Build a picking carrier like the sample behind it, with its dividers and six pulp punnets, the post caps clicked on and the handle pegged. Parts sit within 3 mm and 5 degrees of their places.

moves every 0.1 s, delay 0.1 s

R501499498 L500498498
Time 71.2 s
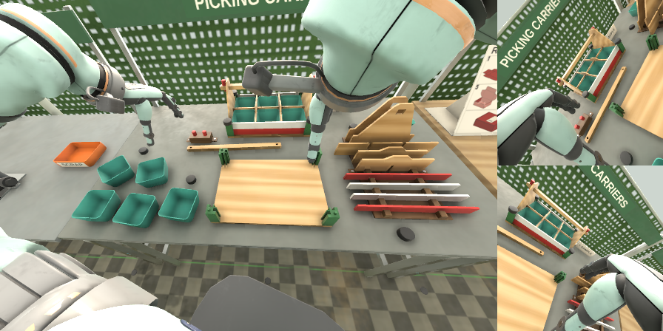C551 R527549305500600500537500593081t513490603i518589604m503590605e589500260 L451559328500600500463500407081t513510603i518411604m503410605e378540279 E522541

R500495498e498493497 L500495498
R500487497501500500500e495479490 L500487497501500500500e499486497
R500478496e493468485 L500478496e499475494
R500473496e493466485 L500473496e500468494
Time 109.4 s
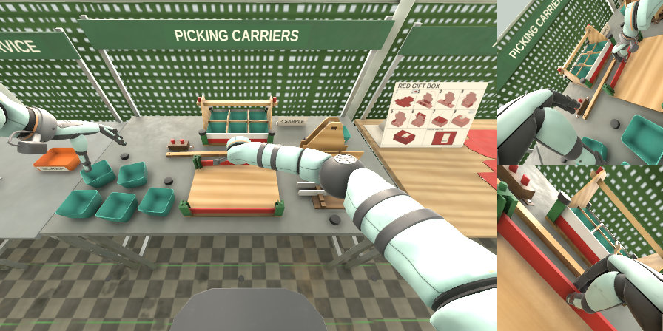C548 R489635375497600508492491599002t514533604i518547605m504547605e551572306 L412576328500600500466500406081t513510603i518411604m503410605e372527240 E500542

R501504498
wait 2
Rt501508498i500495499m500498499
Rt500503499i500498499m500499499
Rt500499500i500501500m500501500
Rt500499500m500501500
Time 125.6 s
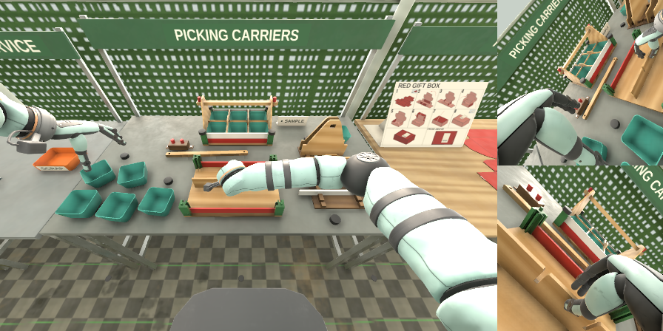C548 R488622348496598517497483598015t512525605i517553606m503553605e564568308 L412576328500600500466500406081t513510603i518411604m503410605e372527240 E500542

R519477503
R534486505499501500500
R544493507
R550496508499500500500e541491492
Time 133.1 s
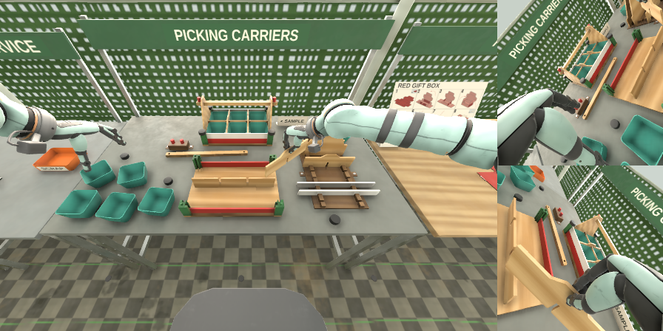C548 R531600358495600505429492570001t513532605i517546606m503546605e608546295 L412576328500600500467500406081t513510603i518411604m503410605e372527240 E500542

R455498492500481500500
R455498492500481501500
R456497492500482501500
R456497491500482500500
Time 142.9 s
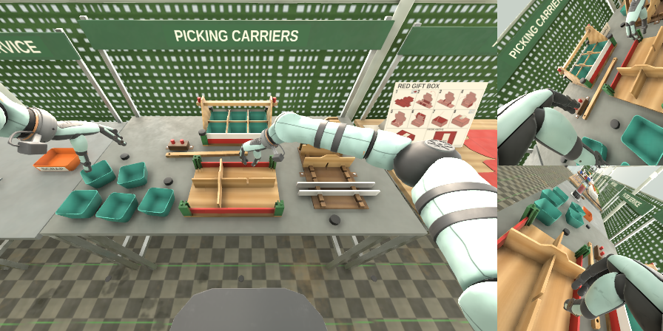C548 R508614356494600500409494540016t513525605i517554605m503553605e590559305 L412577328500600500467500406081t513510603i518411604m503410605e372527240 E500542

R545500510500518499500
R545501510500518499500
R544501509499518499500
R544500510499518499500
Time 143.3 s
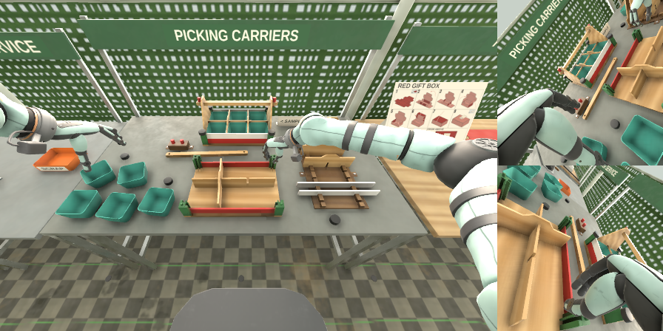C548 R528614361495600501423496564016t513525605i517554605m503553605e602555299 L412576328500600500466500406081t513510603i518411604m503410605e372527240 E500542

R544500510500519499500
R545501509500519498500
R545500509500518498500
R544500510500518499500
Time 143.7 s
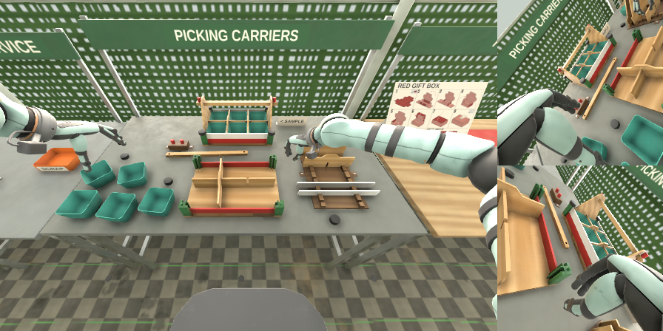C548 R547615366497600502445497583016t513525605i517554605m503553605e610552294 L412576328500600500466500406081t513510603i518411604m503410605e372527240 E500542

R544500510500518499500e510494492
R544500510500518499500
R544500510499518499500
R544501510499518499500
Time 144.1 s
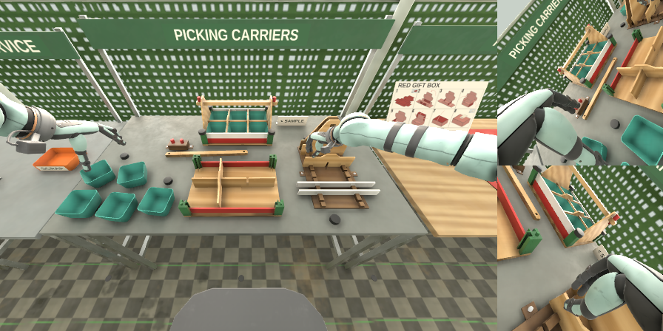C548 R567616371499600501470498595016t513525605i517554605m503553605e614550289 L412576328500600500466500406081t513510603i518411604m503410605e372527240 E500542

R544501510500518499500
R541500509500517499500
R533499507500514499500
R522499504500510499500
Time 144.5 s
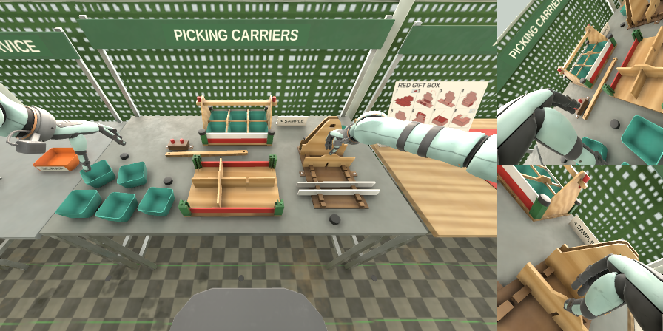C548 R585616376500600501495499600016t513525605i517554605m503553605e616550288 L412576328500600500467500406081t513510603i518411604m503410605e372527240 E500542

R510499501
hold
R500498499500500500500
hold
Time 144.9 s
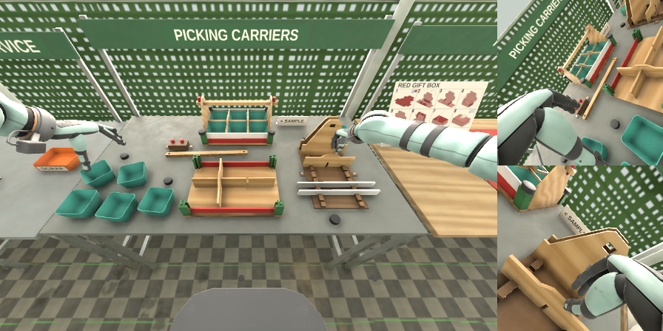C548 R587616376500600500499500600016t513525605i517554605m503553605e616550288 L412576328500600500466500406081t513510603i518411604m503410605e372527240 E500542

hold
hold
hold
R499499499
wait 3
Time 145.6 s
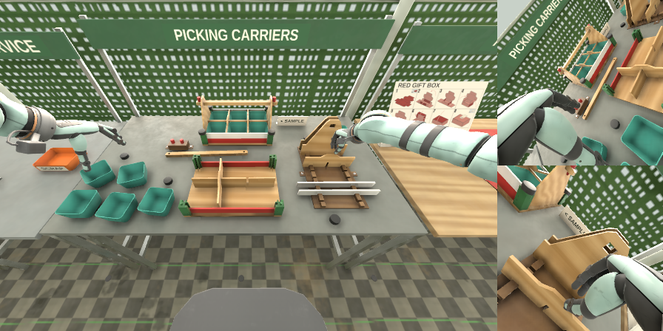C548 R587617376500600500499500600016t513525605i517554605m503553605e616550288 L412576328500600500466500406081t513510603i518411604m503410605e372527240 E500542

R499504500
R499510500
R500513500
R500513499
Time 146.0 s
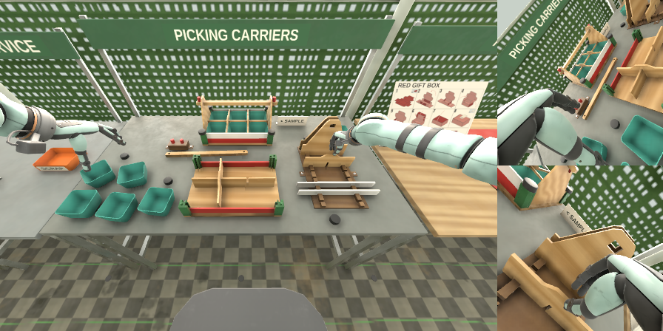C548 R587621377500600500499500600016t513525605i517554605m503553605e615553289 L412576328500600500467500406081t513510603i518411604m503410605e372527240 E500542

R500512499
R500509499
R500504499
hold
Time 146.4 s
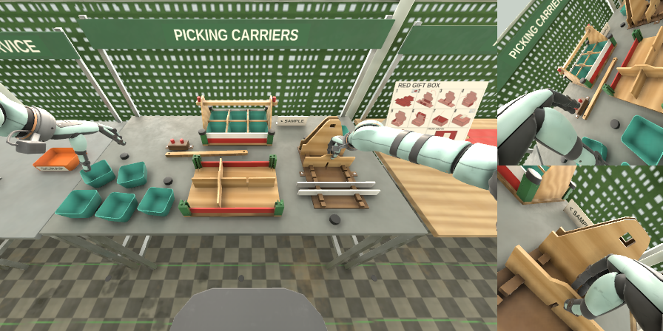C548 R587625377500600500499500600016t513525605i517554605m503553605e614555289 L412576328500600500466500406081t513510603i518411604m503410605e372527240 E500542

R500499498
hold
Rt500504500i500497500m501497500
Rt500506500i500495500m501495500
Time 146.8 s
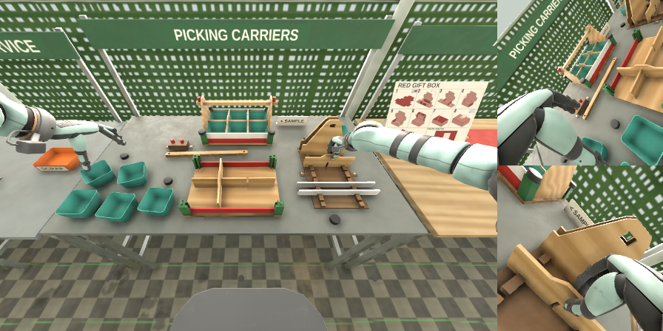C548 R587625377500600500499500600015t513526605i517553605m503553605e614555289 L412576328500600500467500406081t513510603i518411604m503410605e372527240 E500542

Rt500506500i500495500m500495500
Rt500506500i500494500m500494500
Rt500506500i500494500m500494500
Rt500502500i500494500m500498500
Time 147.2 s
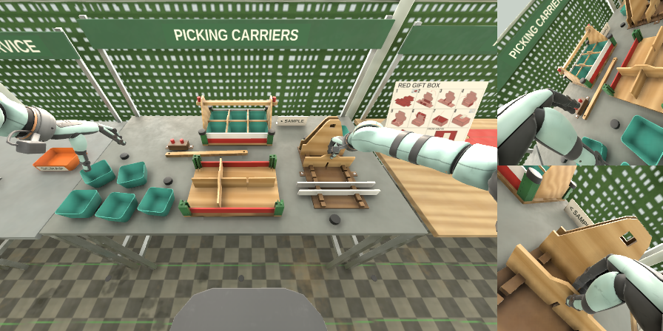C548 R587625377500600500499500600003t513531605i517547606m503547606e614555289 L412576328500600500466500406081t513510603i518411604m503410605e372527240 E500542

Rt500505498i500498499m500498499
Rt501510496i500496497m500498498
Rt501514495i500493496m500496498
Rm500496498
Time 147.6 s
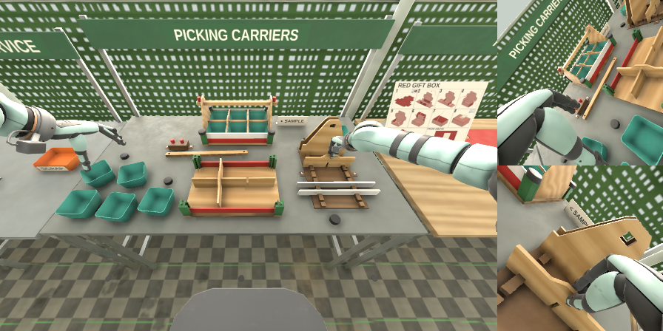C548 R587625377500600500499500600002t513532605i518546606m503547606e614555289 L412576328500600500467500406081t513510603i518411604m503410605e372527240 E500542

R500498499
hold
hold
Rt502512496
hold
hold
Ri499494498
Rt501512496
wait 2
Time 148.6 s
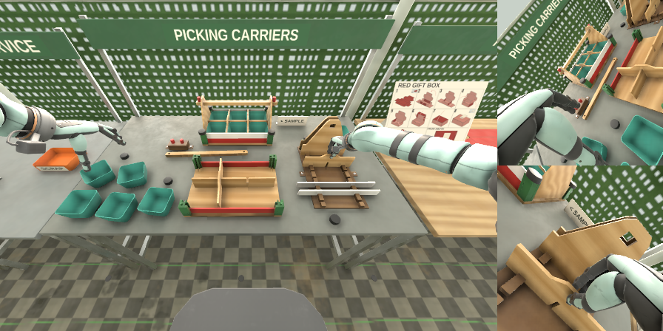C548 R587625377500600500499500600001t513533605i518547606m503547606e614555289 L412576328500600500466500406081t513510603i518411604m503410605e372527240 E500542

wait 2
R500491499
R500482499e500490501
R500476499e501485499
R500471498
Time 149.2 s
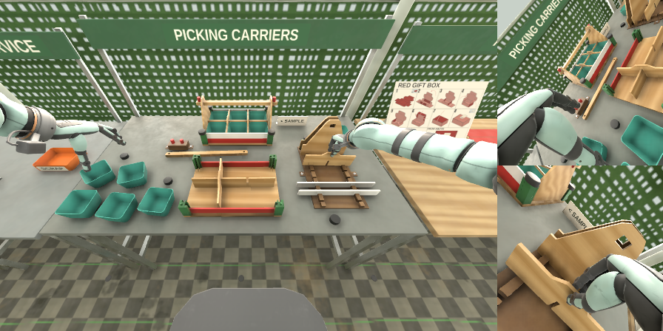C548 R587619377500600501499499600001t513533605i518547606m503547606e615551289 L412576328500600500466500406081t513510603i518411604m503410605e372527240 E500542

R497466498500498501500
R492465496500496501500
R481475493500490500500
R472487490500485500500
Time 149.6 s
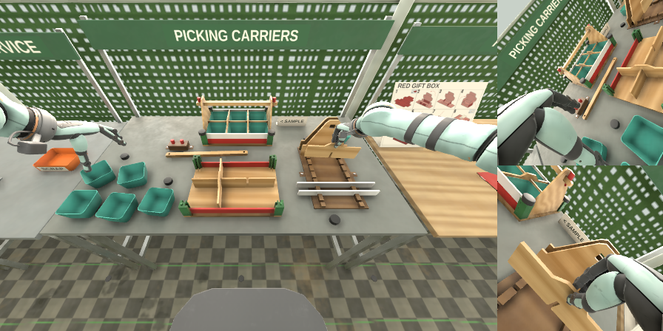C548 R584607376500600501494499600001t513533605i518547606m503547606e617545287 L412576328500600500466500406081t513510603i518411604m503410605e372527241 E500542

R467493488500482500500
R466496488500481500500
R466496488500482500500
R466496488500482501500
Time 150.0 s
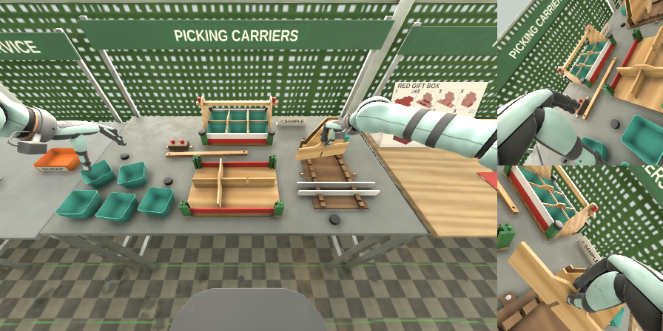C548 R569605371500600501467499594001t513533605i518547606m503547606e616546288 L412576328500600500466500406081t513510603i518411604m503410605e372527241 E500542

R466496487500481501500
R466496487500482501500
R467496488500482501500e490502510
R467496488500482501500
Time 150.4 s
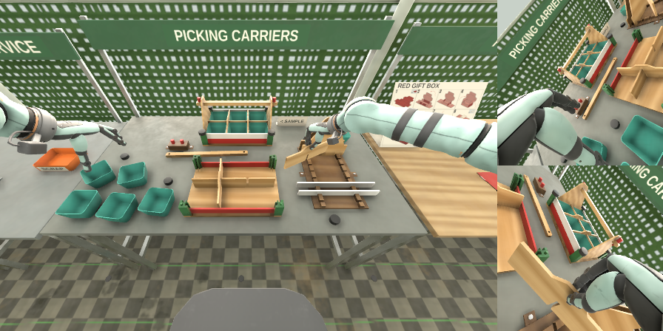C548 R554604366499600501442499581001t513533605i518547606m503547606e613547291 L412576328500600500467500406081t513510603i518411604m503410605e372527241 E500542

R467496488501482501500
R466496488501481501500
R466496488500482500500
R467496487500482500500
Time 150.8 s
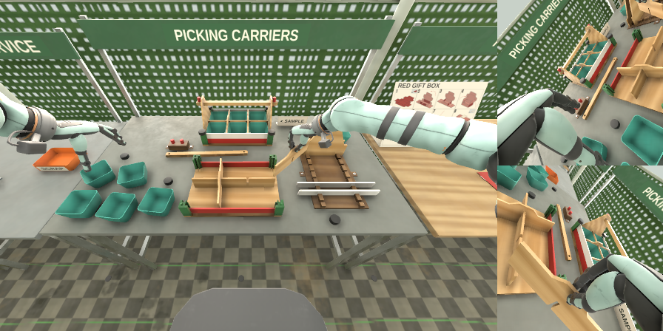C548 R538603361498600501421498561001t513533605i518547606m503547606e607549295 L412576328500600500467500406081t513510603i518411604m503410605e372527240 E500542

R467495487500482501500
R467496488500482501500
R467496488500482501500
R467496488500481501500
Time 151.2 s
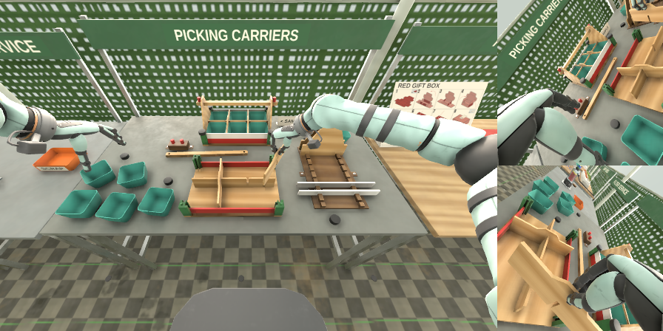C548 R523601356497600501407497537001t513533605i518547606m503547606e600552300 L412576328500600500467500406081t513510603i518411604m503410605e372527240 E500542

R467496488500481501500
R467496488500482500500
R468498488500483500500e471503512
R471501489500485501500
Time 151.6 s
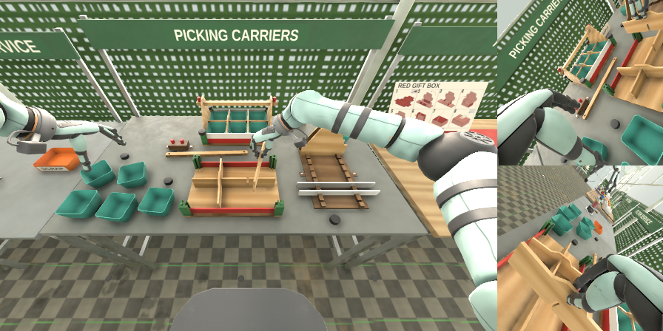C548 R508600351497600500400497509001t513533605i518547606m503547606e588554306 L412576328500600500467500406081t513510603i518411604m503410605e372527240 E500542

R481507492500490501500
R492511496500495501500
R499508498
hold
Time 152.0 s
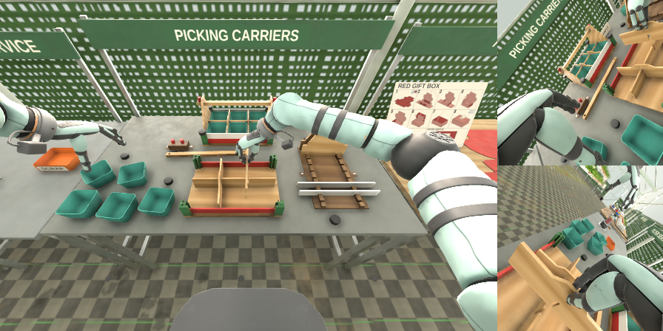C548 R501604348496600499400496495001t513533605i518547606m503547606e583558307 L412576328500600500467500406081t513510603i518411604m503410605e373527240 E500542

hold
hold
hold
hold
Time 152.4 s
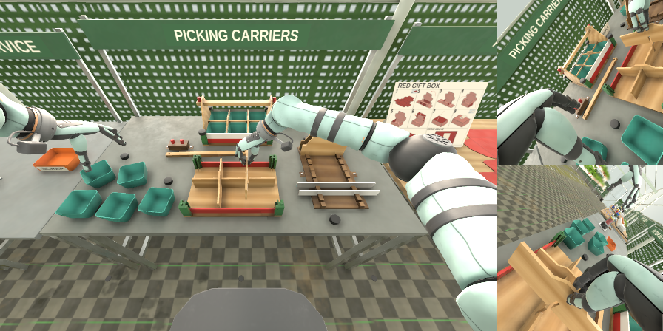C548 R501605348496600499400496496001t513533605i518547606m503547606e583558307 L412576328500600500467500406081t513510603i518411604m503410605e372527240 E500542

hold
R502498499
hold
hold
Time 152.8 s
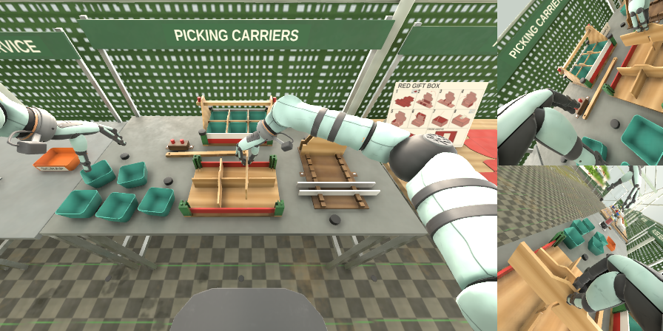C548 R501605348496600499400496496001t513533605i518547606m503547606e583558307 L412576328500600500466500406081t513510603i518411604m503410605e372527240 E500542

hold
R501501499501499499500
R502504498502499499500
R502506498503499500500
R501506499503499500500
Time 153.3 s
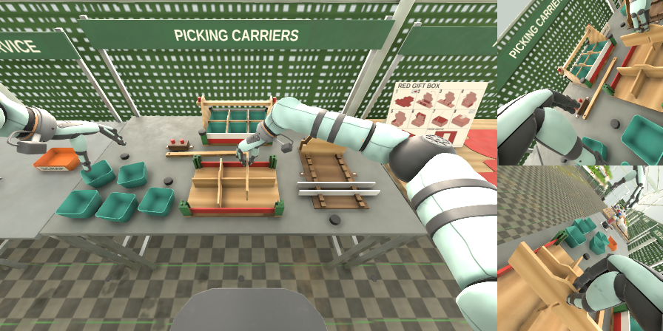C548 R501607348497600502400497494001t513533605i518547606m503547606e583559307 L412576328500600500467500406081t513510603i518411604m503410605e372527240 E500542

R501505499
R501504498
R501503498
R501502499
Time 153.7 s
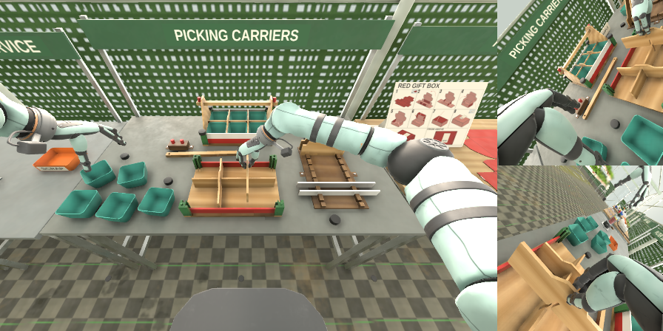C548 R501610348497600503400497494001t513533605i518547606m503547606e583561307 L412576328500600500466500406081t513510603i518411604m503410605e372527240 E500542

R502501499
R502501499
R502501499
R502501499
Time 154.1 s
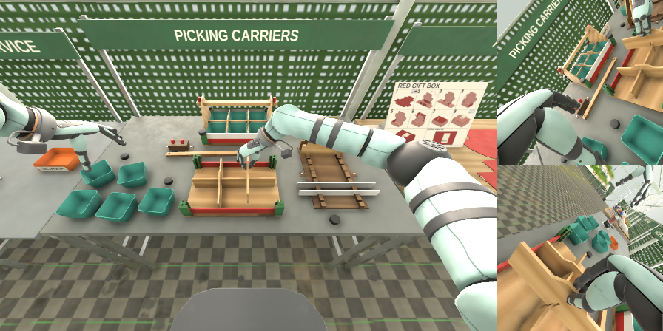C548 R502611348497600503400497494001t513533605i518547606m503547606e583562306 L412576328500600500466500406081t513510603i518411604m503410605e372527240 E500542

R501504499
R500506499
hold
hold
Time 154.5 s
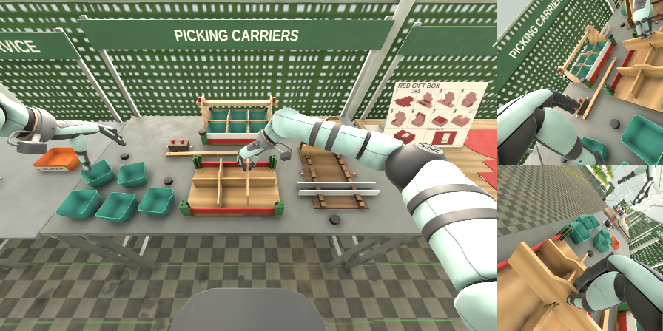C548 R501613348497600503400497494001t513533605i518547606m503547606e583563306 L412576328500600500467500406081t513510603i518411604m503410605e372527240 E500542

hold
R501502498
R501505498
R501505498
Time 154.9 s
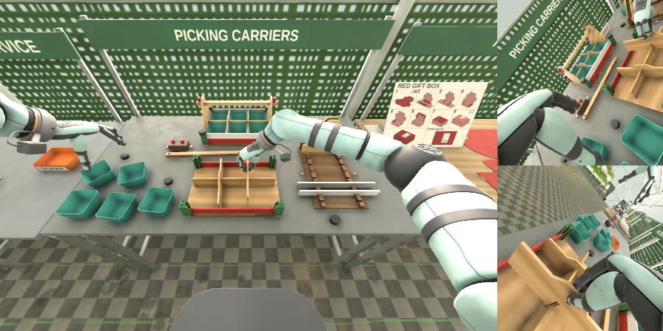C548 R501615348497600503400497494001t513533605i518547606m503547606e583564306 L412576328500600500466500406081t513510603i518411604m503410605e372527240 E500542

R500505498
R500505499
R501503499
R502501498
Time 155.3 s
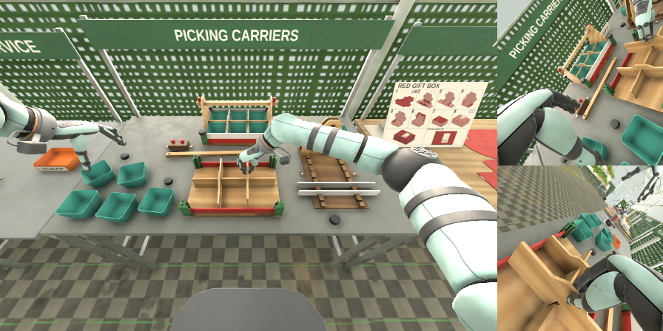C548 R501617348497600503400497494001t513533605i518547606m503547606e583565306 L412576328500600500466500406081t513510603i518411604m503410605e372527240 E500542

R502500499
R501500499
R501500499
R501500499
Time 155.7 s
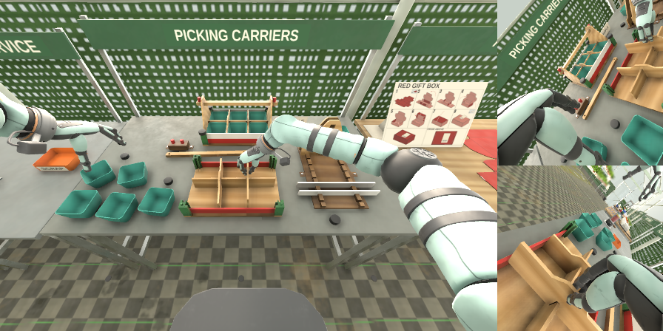C548 R502618348497600503400497494001t513533605i518547606m503547606e583566306 L412576328500600500466500406081t513510603i518411604m503410605e372527240 E500542

R500501498
R501503498
R501504499
R501503499
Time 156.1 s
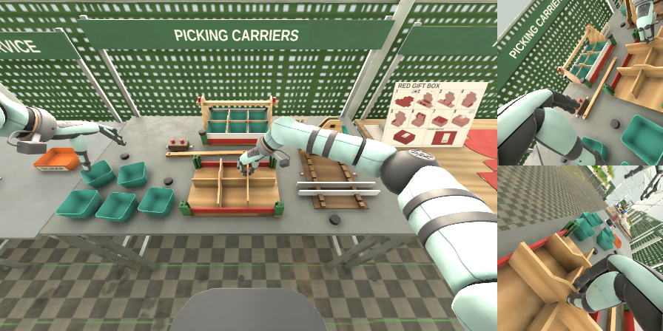C548 R501620348497600503400497494001t513533605i518547606m503547606e582567305 L412576328500600500467500406081t513510603i518411604m503410605e372527240 E500542

hold
hold
hold
R501502499
R501506500
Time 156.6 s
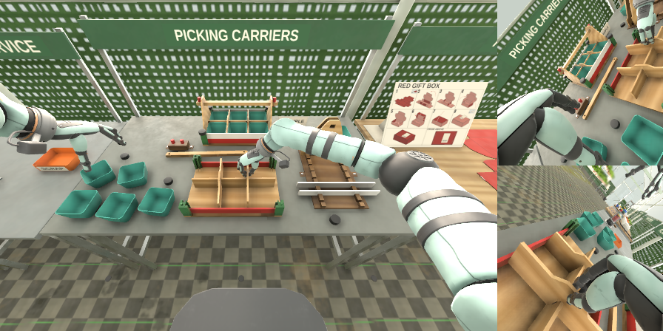C548 R502621348497600503400497494001t513533605i518547606m503547606e582568305 L412576328500600500466500406081t513510603i518411604m503410605e372527240 E500542

R501508500499500501500
R501507499
R501503499
hold
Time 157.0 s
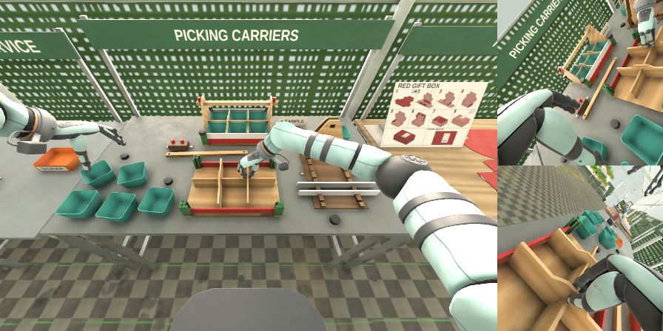C548 R502624348496600502400496494001t513533605i518547606m503547606e581570305 L412576328500600500467500406081t513510603i518411604m503410605e372527240 E500542

R500499498
hold
R501499499
hold
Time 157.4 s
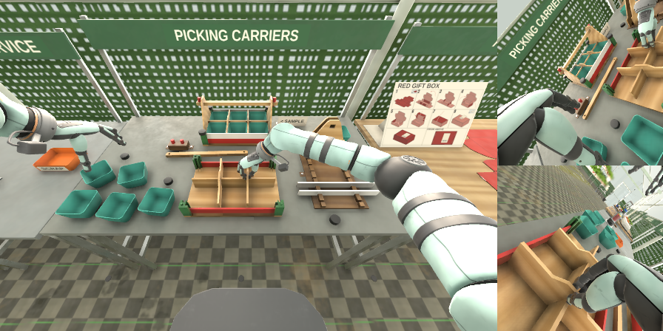C548 R501625348496600502400496494002t513533605i518548606m503547606e581570305 L412576328500600500467500406081t513510603i518411604m503410605e372527241 E500542

Rt501506498i500497499m500498499
Rt500499500i500499500m500499500
Ri500501500m500501500
Rt500498500i500502500m500502500
Rt500498500i500502500m500503500
Rt500497500i500503500m500503500
Rt500492500i500505500m500505500
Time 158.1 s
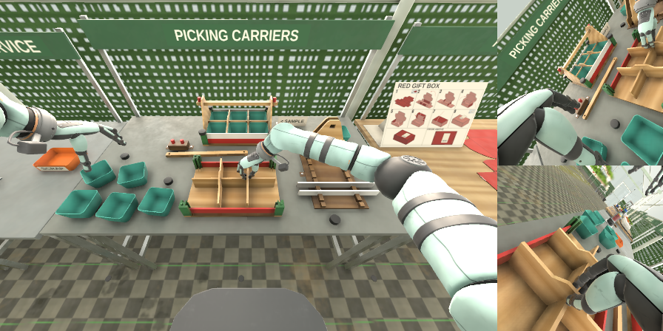C548 R501625348496600502400496494006t513531605i518550606m503550606e581570305 L412576328500600500466500406081t513510603i518411604m503410605e372527241 E500542

Ri500503499m500503499
Rt499492499
Rt499494500
hold
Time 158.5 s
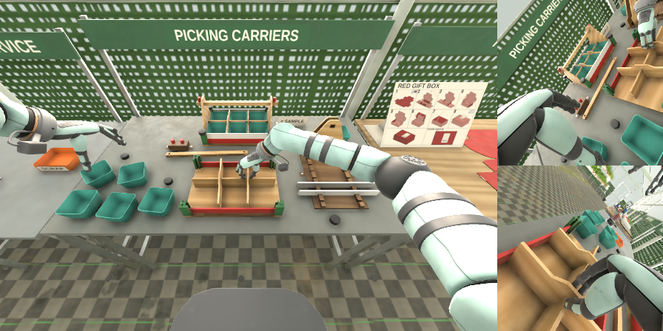C548 R501625348496600502400496494016t513525604i518553605m503553605e581570305 L412576328500600500466500406081t513510603i518411604m503410605e372527241 E500542

hold
hold
Rt499499500
hold
R501494499t500500501
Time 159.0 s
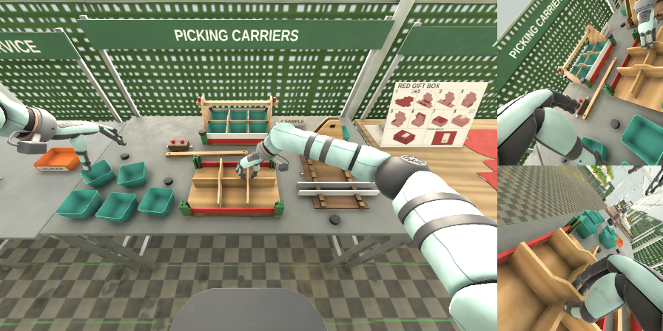C548 R501625348496600502400496494018t512523604i518553605m503553605e581570305 L412576328500600500467500406081t513510603i518411604m503410605e372527241 E500542

R501487499t500501501
R496484495t500503500
R489485490e497488504
R479490483
